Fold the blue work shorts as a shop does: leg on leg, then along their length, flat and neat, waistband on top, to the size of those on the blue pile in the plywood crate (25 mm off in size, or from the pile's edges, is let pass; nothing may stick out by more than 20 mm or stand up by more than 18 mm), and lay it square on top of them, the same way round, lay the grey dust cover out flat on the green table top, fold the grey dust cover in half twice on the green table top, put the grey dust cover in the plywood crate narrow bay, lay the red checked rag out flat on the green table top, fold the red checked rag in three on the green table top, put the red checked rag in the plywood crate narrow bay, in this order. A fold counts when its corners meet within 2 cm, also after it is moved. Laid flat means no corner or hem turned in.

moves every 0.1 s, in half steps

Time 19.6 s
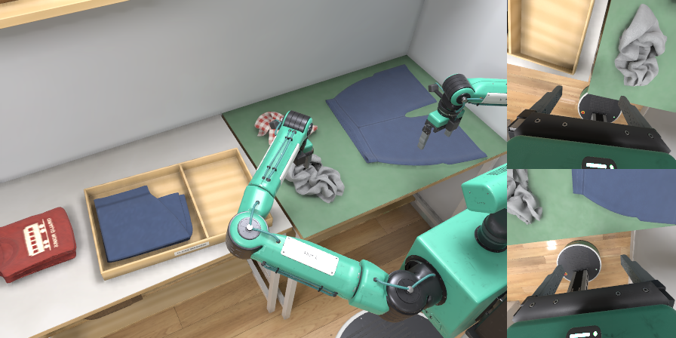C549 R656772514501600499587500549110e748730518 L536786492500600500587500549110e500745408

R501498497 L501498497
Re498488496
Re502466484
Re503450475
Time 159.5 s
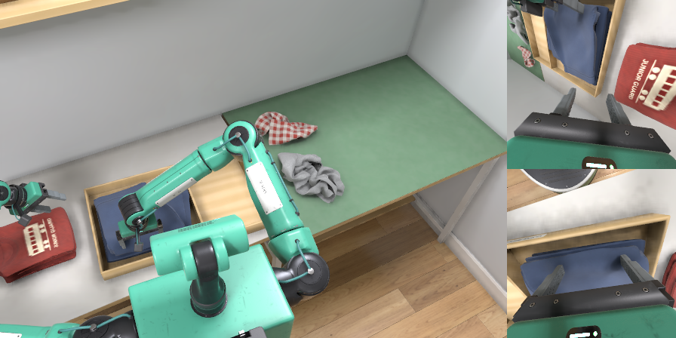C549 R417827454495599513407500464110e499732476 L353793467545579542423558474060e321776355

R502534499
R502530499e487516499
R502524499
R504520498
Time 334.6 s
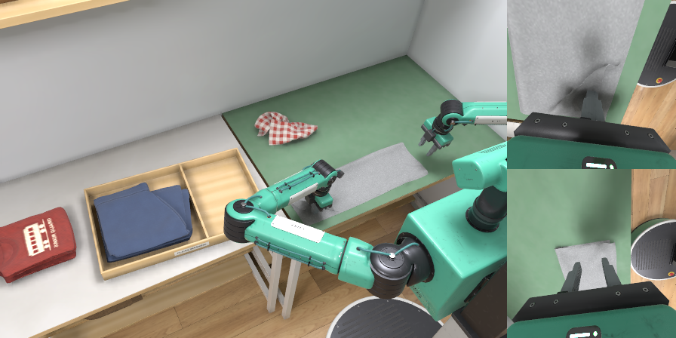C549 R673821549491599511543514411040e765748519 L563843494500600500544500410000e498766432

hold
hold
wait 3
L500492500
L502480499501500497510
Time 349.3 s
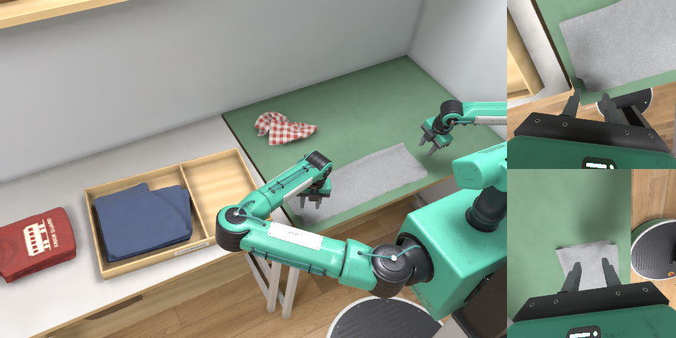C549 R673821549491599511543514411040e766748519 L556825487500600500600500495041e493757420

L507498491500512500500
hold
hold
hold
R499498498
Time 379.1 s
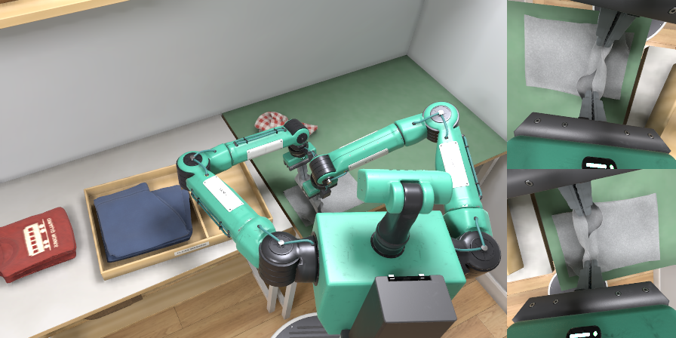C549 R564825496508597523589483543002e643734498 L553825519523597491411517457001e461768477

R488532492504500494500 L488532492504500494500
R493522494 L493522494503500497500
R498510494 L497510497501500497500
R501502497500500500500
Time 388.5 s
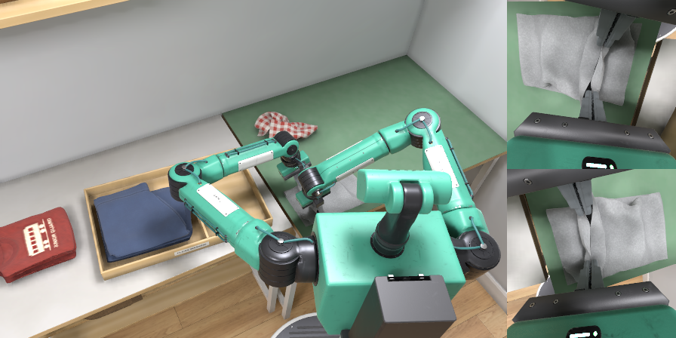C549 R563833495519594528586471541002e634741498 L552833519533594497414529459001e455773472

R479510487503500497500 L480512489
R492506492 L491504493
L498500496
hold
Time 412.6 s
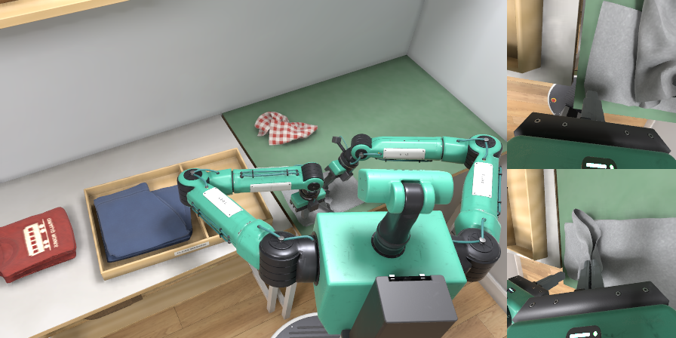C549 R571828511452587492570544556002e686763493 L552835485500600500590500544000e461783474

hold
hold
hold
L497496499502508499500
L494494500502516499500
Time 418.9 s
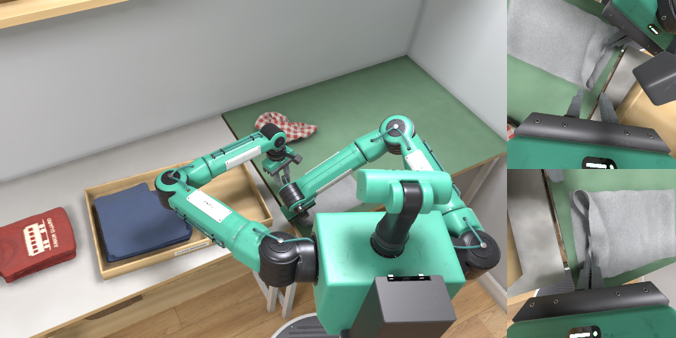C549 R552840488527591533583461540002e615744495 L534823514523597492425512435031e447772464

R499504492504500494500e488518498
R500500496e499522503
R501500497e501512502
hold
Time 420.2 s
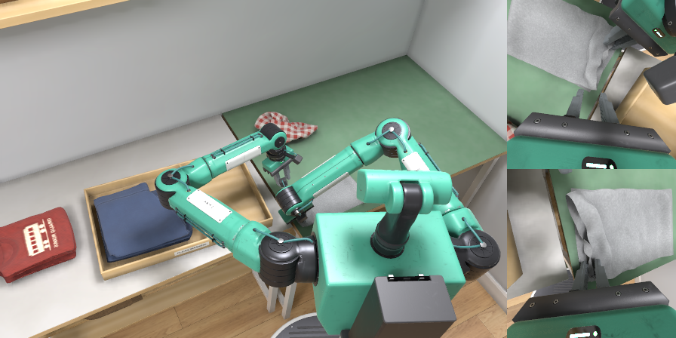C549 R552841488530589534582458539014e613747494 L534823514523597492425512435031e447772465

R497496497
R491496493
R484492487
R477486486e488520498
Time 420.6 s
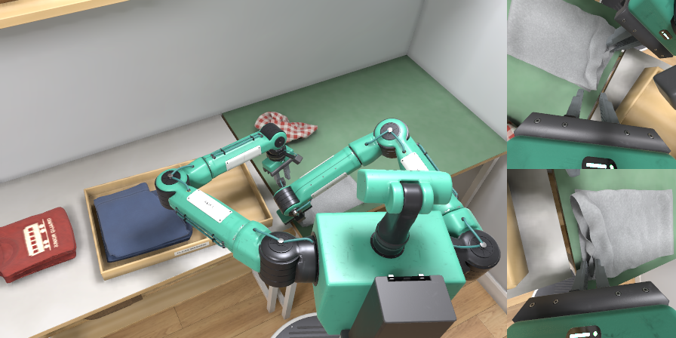C549 R550840486530589534582458539014e611747494 L535823514523597492425512435031e447772465

R477476486500500500504e496526502
R483468490498500505500e511518506
R491464493494500511508e525498509
R503466497491500519500
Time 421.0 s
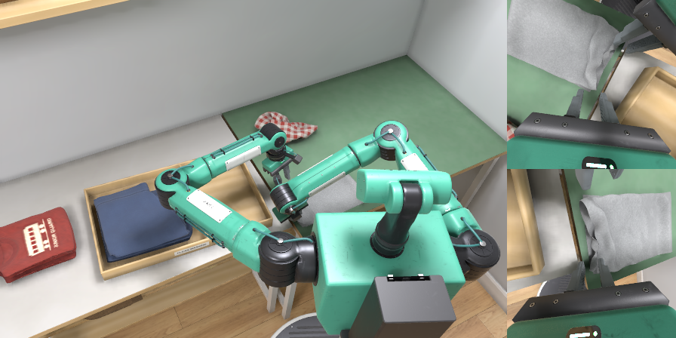C549 R546835485528590533583460540026e612749495 L534823514523597491425512435031e447772465

R512472497489500526507
R522480500489500526500
R524488501490500524503
R522492502490500517500
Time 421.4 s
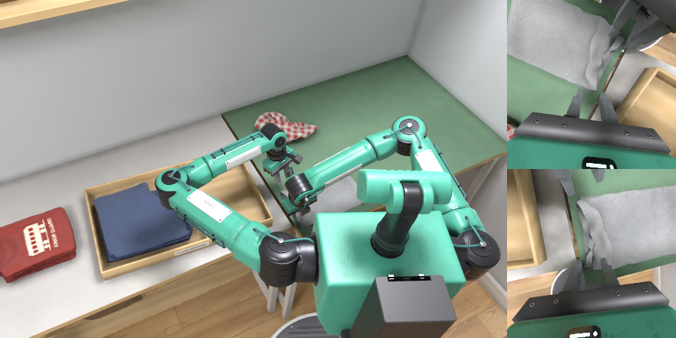C549 R549830485510596525588480543036e627749498 L535823514523597492425512435031e447772465

R518494501492500512500
R511498500
R506500498501500502500
hold
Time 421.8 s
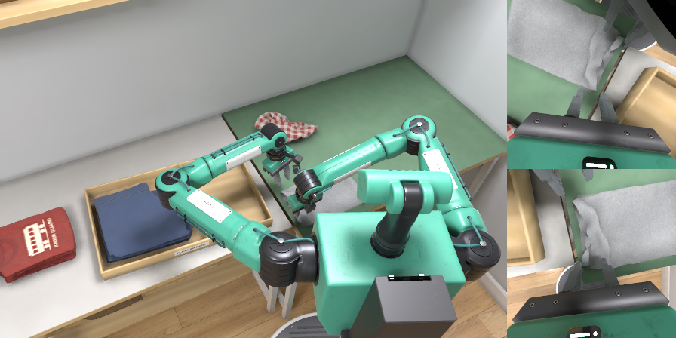C549 R551830485505598521589486543036e633750500 L535823514523597492425512435031e447772464

R502498499
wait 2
R502498499
R503498501
hold
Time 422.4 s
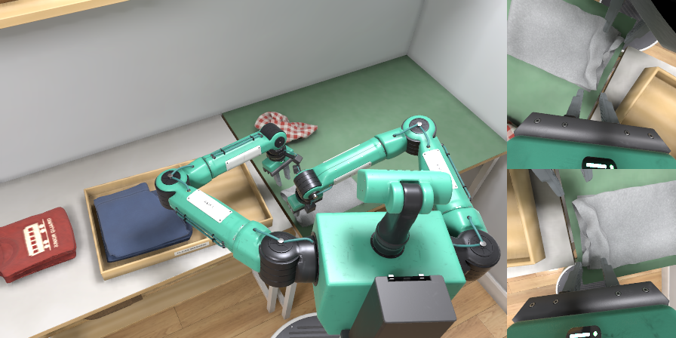C549 R551830485505597522589486543036e633750500 L534823514523597492425512435031e447772464

hold
hold
R500500500501500497494 L505504496501506502500
R497502503502500495481 L510512494500510504506
R494506507504500490500 L515526489497518508500
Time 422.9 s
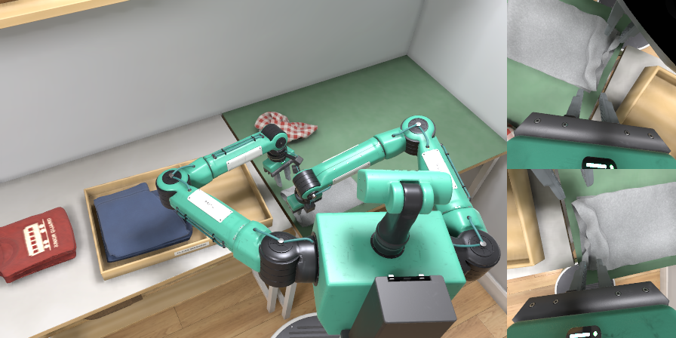C549 R551830486507597523589484543017e632749499 L535825514521597491423511438032e448772465

R493510509507500486490 L517534489496524512510
R494516511508500484500 L515538489496526512500
R495520509507500486495 L511536491498524512500
R495524504506500489500 L508538492499518509500
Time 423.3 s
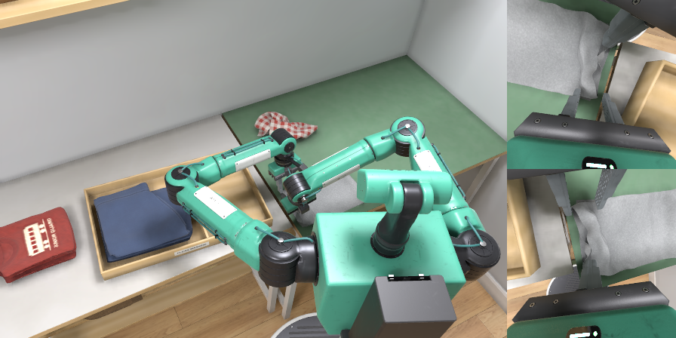C549 R549833488517595527587472542000e624750498 L538832512511598485412503452042e454775471

R496526502505500491500 L506538493500512506500
R498530501504500494500 L504534494499506503500
R497530499502500495500 L503528497
R497526499 L504522498
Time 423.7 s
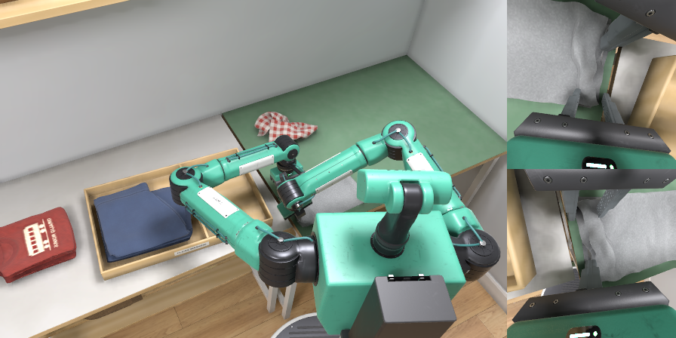C549 R548839489521593530585467541000e618753497 L538839511508598484410500457042e456778472

R499518498502500499500 L502514499e503504501
L502506499e501496502
hold
hold
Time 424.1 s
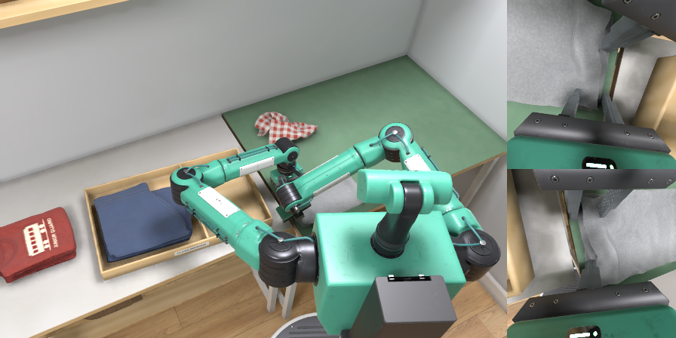C549 R548842489523593530585466541000e617754496 L539842511508598484410500457042e456778472

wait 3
R502502499 L501500497
L501502497
R504502498 L502502499
R504502494
R506502489
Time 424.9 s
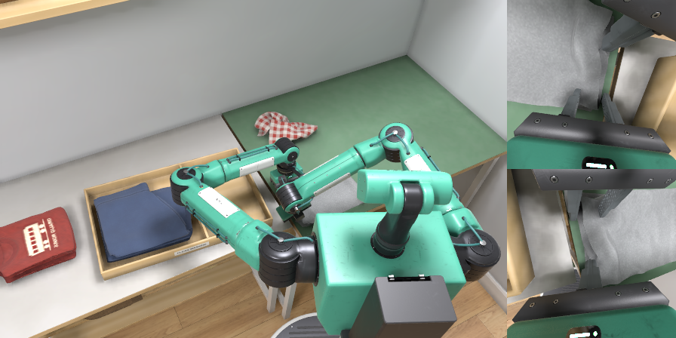C549 R548842489523593530585466541000e617754496 L539842511508598484410500457042e456778472

R509502485
R512502482
R512502482
R508502484
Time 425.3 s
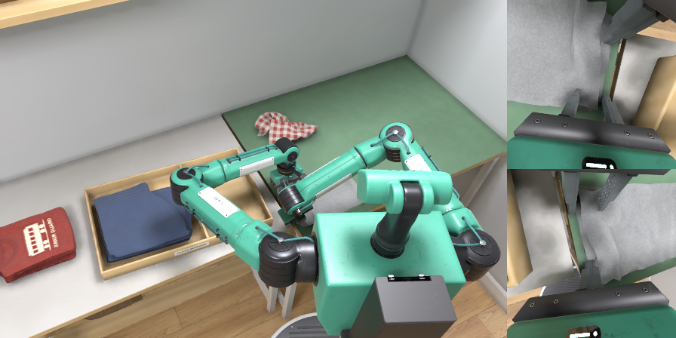C549 R549842486522593531585466541000e617754497 L539842511508598484410500457042e456778472

R508502488
R508502494
R513502499
R513502501
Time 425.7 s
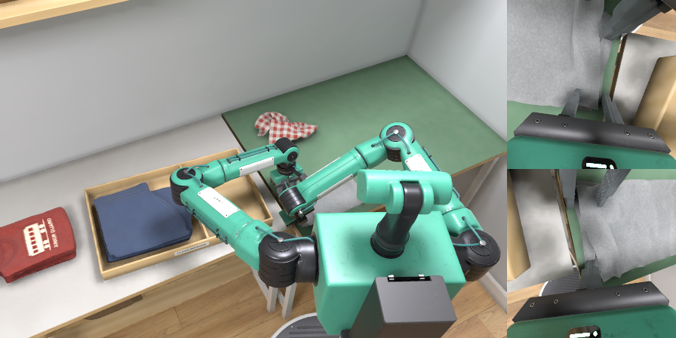C549 R550842485522593531585466541000e618754497 L539842511508598484410500457042e456778472

R514502503
R515502505
R512502504
R510502502
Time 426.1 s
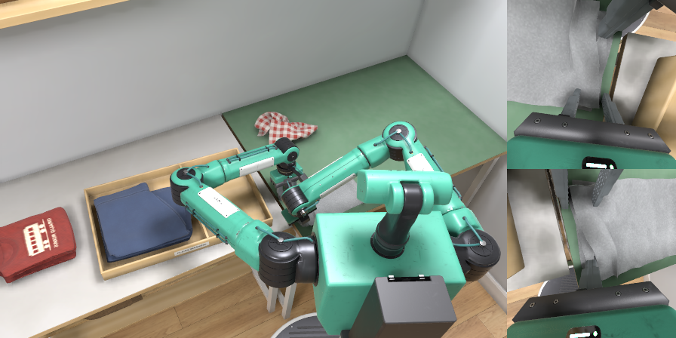C549 R552842485522593530585466541000e620753497 L539842511508598484410500457042e456778472

hold
hold
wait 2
L500500500
R504504500 L499500503
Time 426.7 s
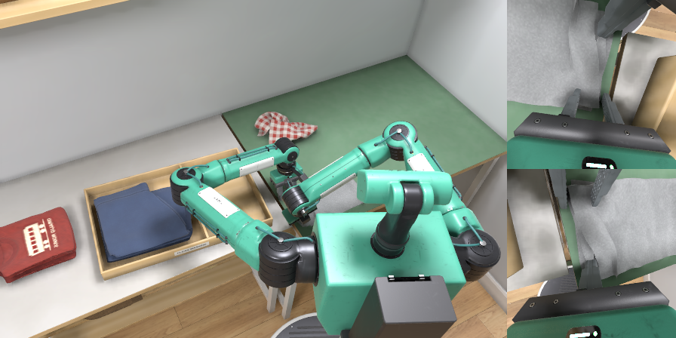C549 R553842485522593530585466541000e620753497 L539842511508598484410500457042e456778472

R504504498 L498500505
R506504498 L497500508
R507504495 L498500510
R508504492 L497500508
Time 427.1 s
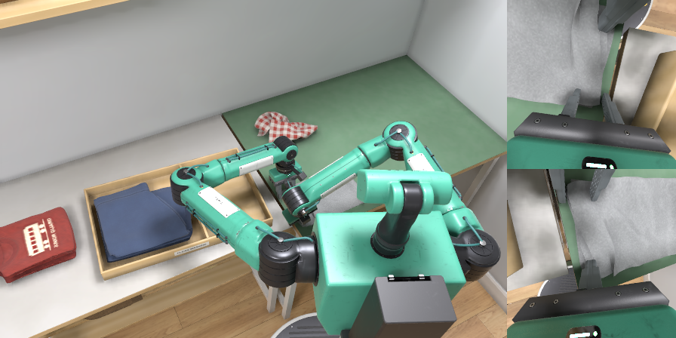C549 R553842485522593531585466541000e620753497 L538842513508598484410500457042e456778472

R509504490 L498500505
L499500503
R506504493 L499500503
hold
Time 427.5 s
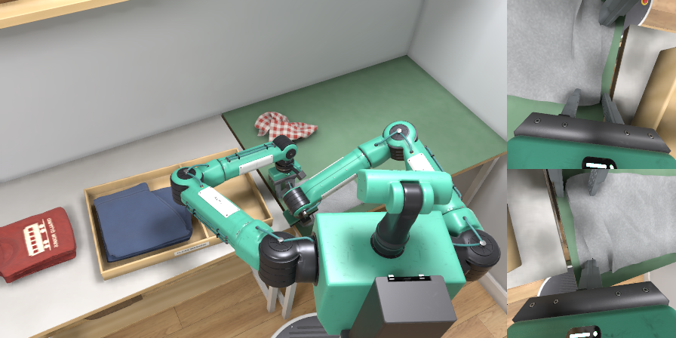C549 R553842484522592531585466541000e620753497 L537842514508598484410500457042e456778472

hold
hold
R503494497497500503510
R502484495493500509527
R499476498491500519500
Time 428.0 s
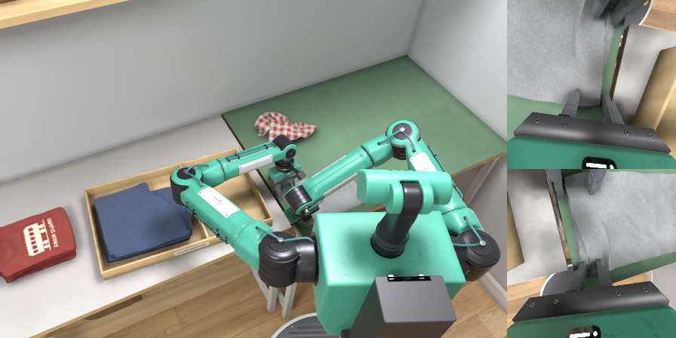C549 R553840484518594528586471542027e622753498 L537842514508598484410500457042e456778472

R496472502488500524518
R499476503488500524500
R503482503489500522505
R506490504492500516500
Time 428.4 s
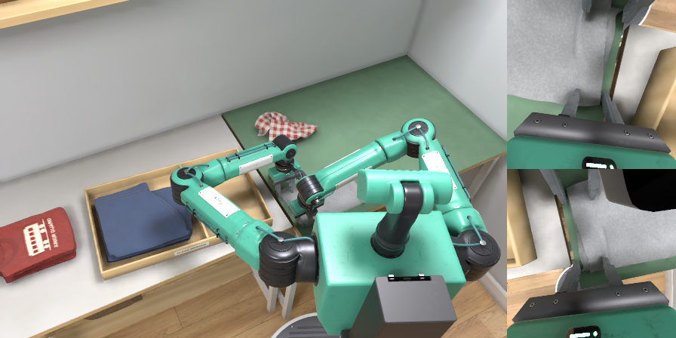C549 R553836485502598520590489543044e634753500 L537842514508598484410500457042e456778472

R503494503494500511500
R503498501
R502500499501500502500
hold
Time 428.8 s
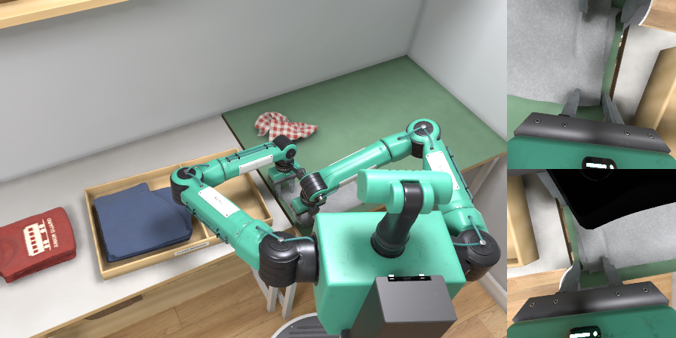C549 R553836485499598519590493543044e638754500 L537842514508598484410500457042e456778472

hold
R502498499 L504500498
hold
L506502500
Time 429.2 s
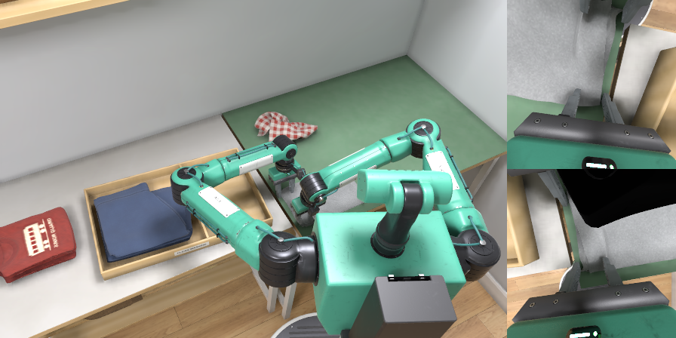C549 R553836485499598519590493543044e638754500 L537842514508598484410500457042e456778472

L510502502
L512500504
L514500503
L514502503
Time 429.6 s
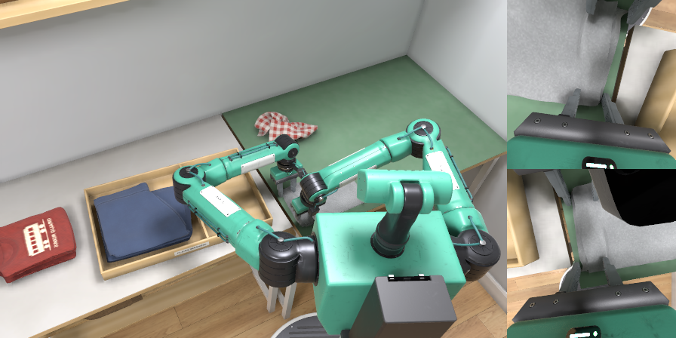C549 R553836485499598519590493543044e638754500 L539842515508598484410500457042e458778473

L512500502
L509500501
hold
hold
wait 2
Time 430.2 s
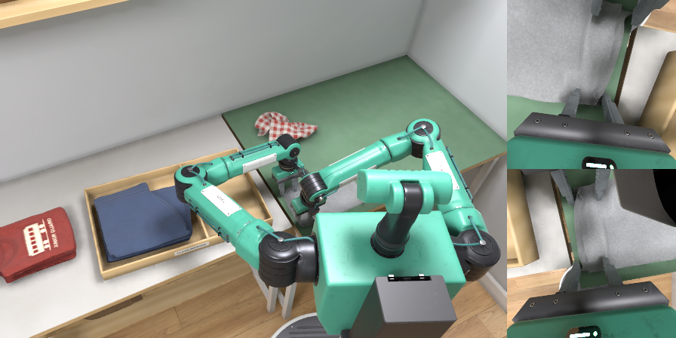C549 R553836485499598519590493543044e638754500 L540842516508598484410500457042e459778474

R496502500498500505503
R489506500496500510506
R486512502494500516500
R484516502491500519500
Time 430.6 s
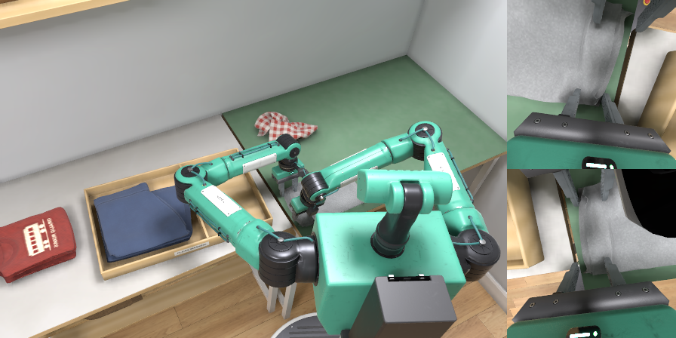C549 R551838486491598515590502543050e641757501 L540842516508598484410500457042e459778474

R488520503493500514500
R494520502495500509500
R497516499 L502500499
R499512498499500503500
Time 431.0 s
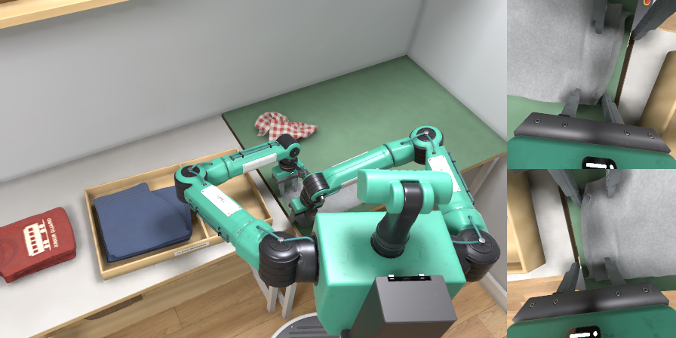C549 R549842486485598512590508543050e643762501 L540842516508598484410500457042e459778474

hold
R502502499
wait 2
R501502497501500502497
R499502498 L501500497
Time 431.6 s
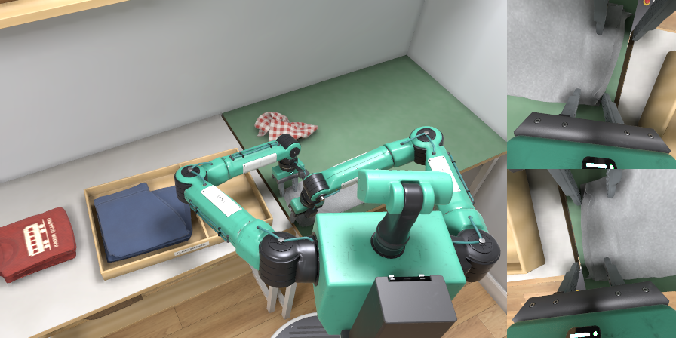C549 R549842486485598512590508543047e643762501 L540842516508598484410500457042e459778474

R497502497501500502497 L498500496
R496502495500500500491 L496500495
R496502495 L495500493
R496502495499500503495 L494500492
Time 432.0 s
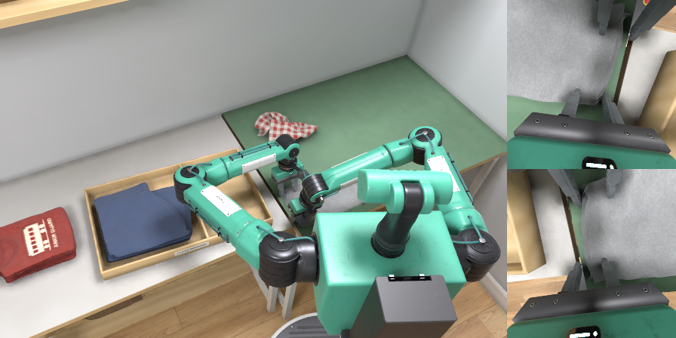C549 R549842486486598512590508543038e642762501 L540842515508598484410500457042e458778474

R495502493499500503500 L494500492
R495502493498500501496 L494500492
R493504494 L495500493
L496500495
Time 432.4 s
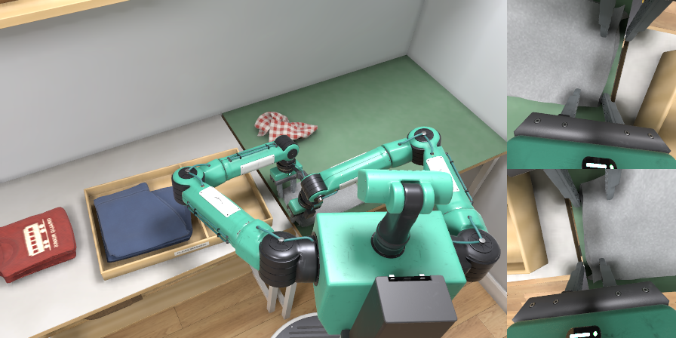C549 R547842485485598512590508543030e641763501 L539842514508598484410500457042e457778473

R498502496501500502500 L498500496
hold
hold
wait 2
R498502496 L498500496
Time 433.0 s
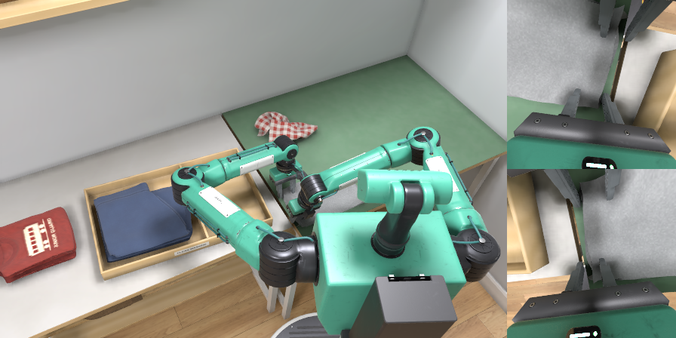C549 R547842485485598512590508543030e641763501 L538842514508598484410500457042e457778472

hold
hold
hold
L501494497
L501486497
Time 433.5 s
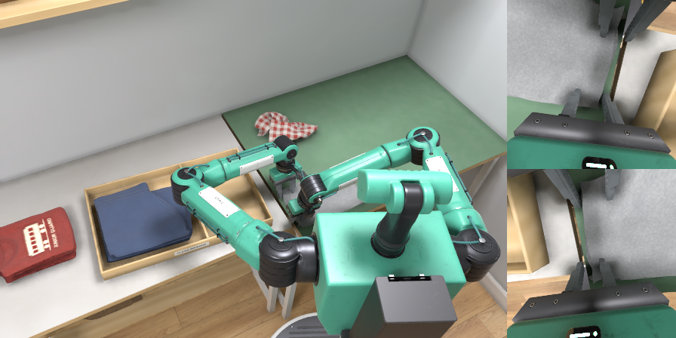C549 R547842485485598512590508543030e641763501 L538842514508598484410500457042e456778472

L501478497
R498502496 L498472494500500500494
R498504496500500500500 L492476486
R496504495501500497500 L486482482500500500490
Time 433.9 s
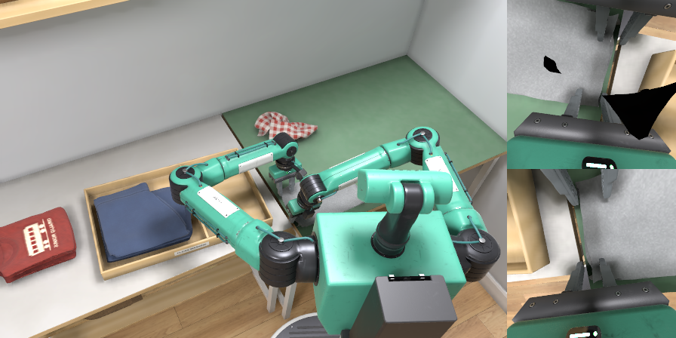C549 R547842485485598512590508543030e640763501 L537838512508598484410500457036e455776471

R498504496502500495497 L487500484
R498506496502500495500 L493516488
R501504497 L497524493
L501522497
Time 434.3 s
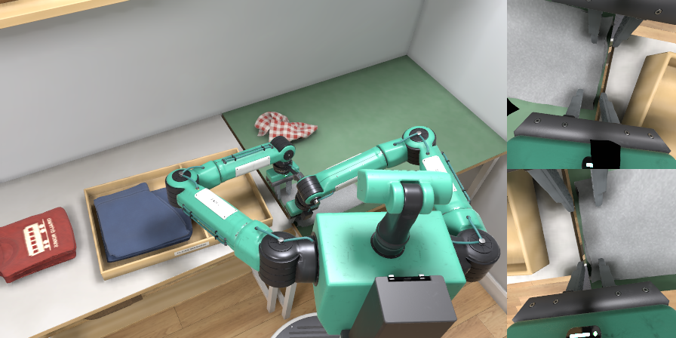C549 R546842485489598514590504543027e638762501 L535840510508598484410500457032e453777469

L502516499
L501512497
hold
R501504497 L501504497
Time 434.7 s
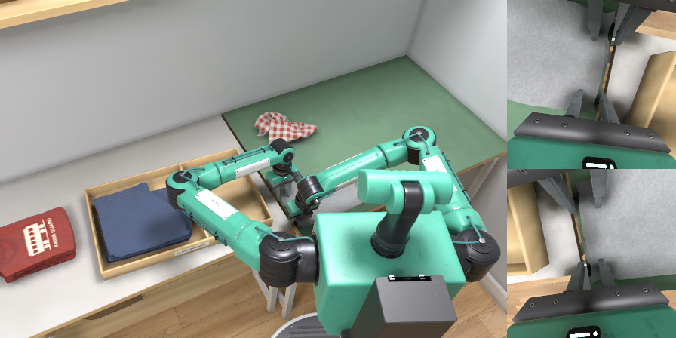C549 R546842485489598514590504543027e638762501 L535842510508598484410500457032e453778469

hold
hold
R504504498500500500495 L504504498501500502493
R506504500500500500490 L507504501501500502487
R507504501 L507504501
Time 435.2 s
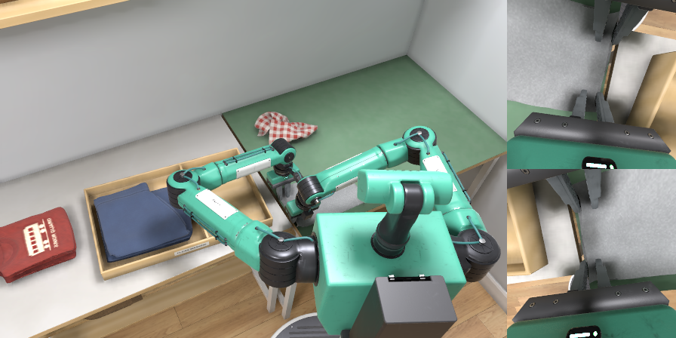C549 R547842485489598514590503543017e638762501 L536842510508599485410501457019e454779470

R507504501499500503494 L507504501498500501493
R510504502 L509504501
R510504502498500501497 L509504501498500501496
R510504502 L512504502
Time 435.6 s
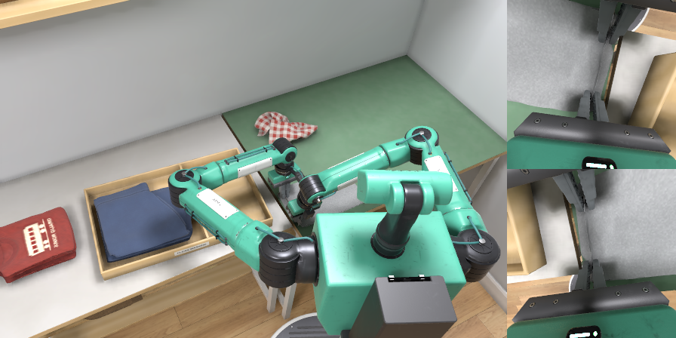C549 R548842486488598514590505543007e640762501 L537842511508598484410500457007e455779471

R510504502500500500495 L510504502500500500495
R510506502 L510504502
R512506502 L510504502
hold
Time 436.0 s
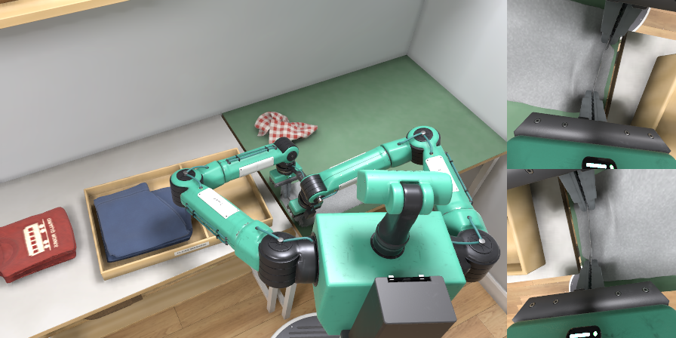C549 R548842486488598514590505543003e641762501 L538842512508598484410500457002e456779472

hold
hold
R507498501502500495500 L501496497e498492501
R510486502503500492500 L498486496
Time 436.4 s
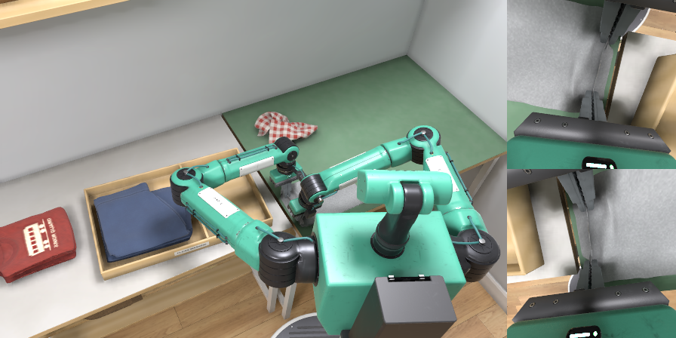C549 R549842486489598514590503543003e641761501 L538842512508598484410500457002e456778472

R510472504503500492500 L498474496
R512460504 L504462498
R520458507501500497500 L514460503
R528462510 L524462510
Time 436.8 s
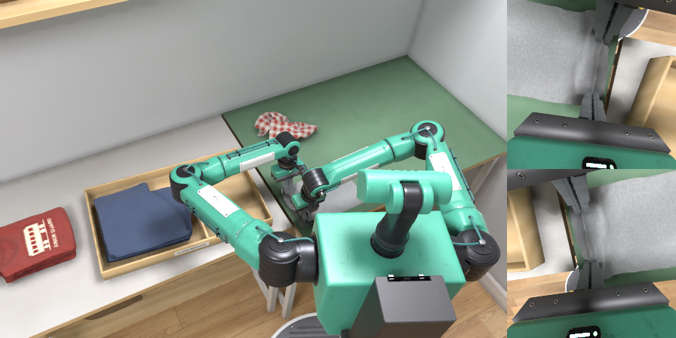C549 R552834488492598515590500543003e642756501 L540835512508598484410500457002e456775473

R531468513 L531468513
R531474513 L534472514
R528482510 L531480511
R522488506 L523486508
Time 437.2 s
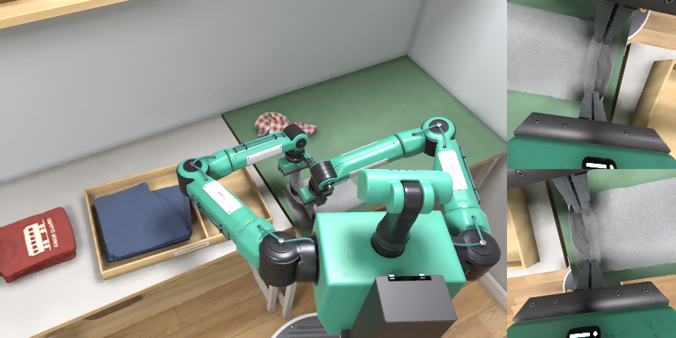C549 R558830491492599515590500543003e649752501 L546830515508598484410500457002e461774477

R512494504 L514494503
R504496500 L506496500
hold
hold
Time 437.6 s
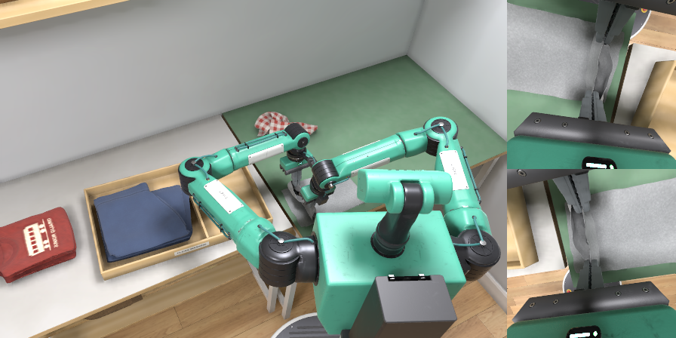C549 R559829491493599515590500543003e651752501 L547829516508598484410500457002e462774478

hold
R510490502 L510490502
R520478507 L520478507
R532462510 L533462512
R540454514 L541452515
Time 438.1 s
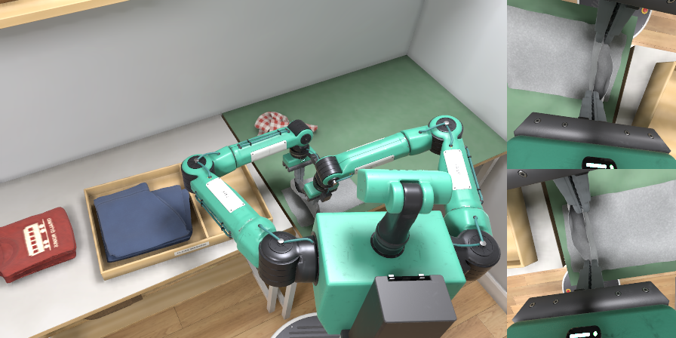C549 R562825493492599515590500543003e655749500 L550826517508598484410500457002e465772480

R546448518 L544446518e540472529
R546448518 L544448518
R547448519 L545448520
R547450519 L546450518
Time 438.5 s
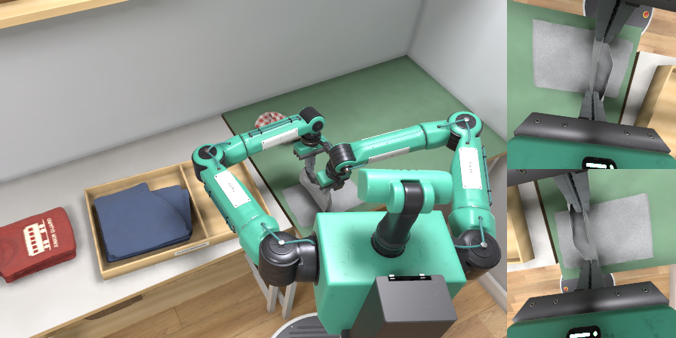C549 R571815497492598515590500543003e666743498 L559815522508598484410500457002e474767486

R549450519 L549450519
R549450519 L549452519
R549454519 L549454519
R547454519 L548454521
